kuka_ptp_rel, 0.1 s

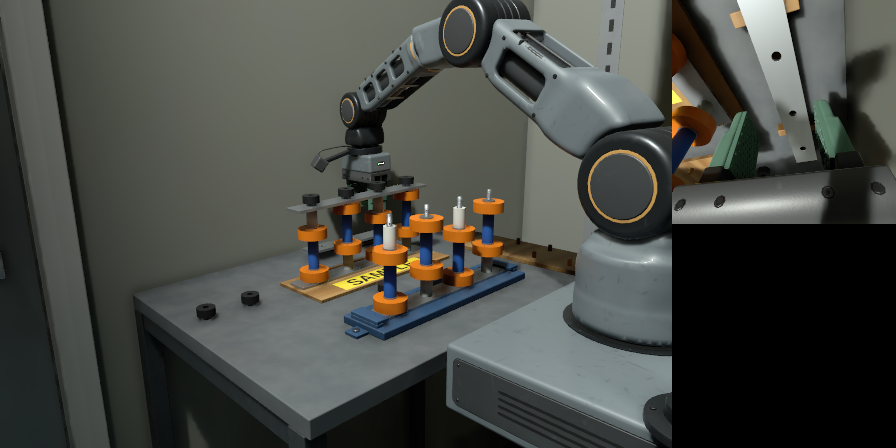R joints 10 49 66 -2 65 -94, 628 -109 946, -1 -2 -100, 100 -9 -1, 52. Torso joints 506. Base. Camera -170 634 1182, 75 -62 -25, -64 -77 -3

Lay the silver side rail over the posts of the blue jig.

PTP_REL {A1 0.16, A2 0.90, A3 -0.21, A4 0.34, A5 -0.37, A6 -1.10}
